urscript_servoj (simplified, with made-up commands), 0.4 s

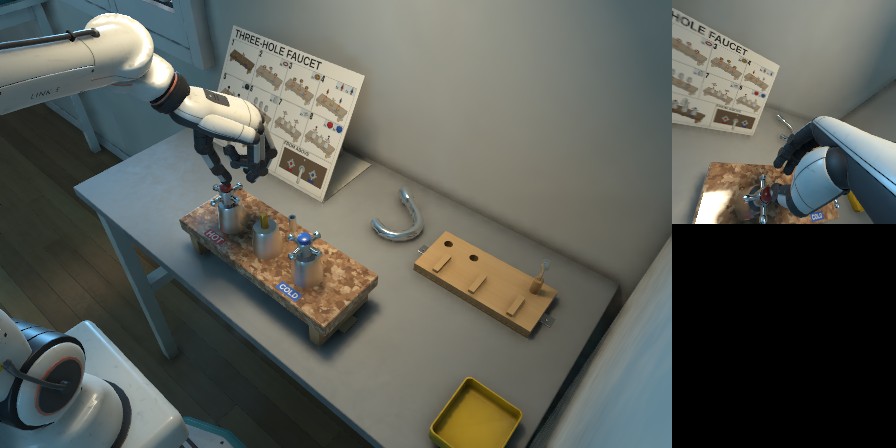R joints -23 -16 122 -52 64 50, 504 88 214, 0 0 -100, 87 -49 0, 23, tips 21 44 177, 34 88 178, 9 89 178, -14 57 94, -31 55 84. Torso joints 392. Base. Camera 86 -519 777, 54 47 -70, 66 -76 -1
servoj([-0.3943, -0.2823, 2.1359, -0.9150, 1.1141, 0.8813])
rq_move(211)
set_thumb([0.021, 0.044, 0.177])
set_index([0.034, 0.088, 0.178])
set_middle([0.009, 0.089, 0.178])
set_ring([-0.014, 0.057, 0.094])
set_little([-0.031, 0.055, 0.084])
set_torso([0.392])
set_base([0.000, 0.000, 0.0000])

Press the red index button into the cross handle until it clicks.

servoj([-0.3933, -0.2786, 2.1511, -0.9172, 1.0949, 0.9000])
rq_move(212)
set_thumb([0.020, 0.043, 0.177])
set_little([-0.030, 0.055, 0.084])
set_base([0.000, 0.000, 0.0001])
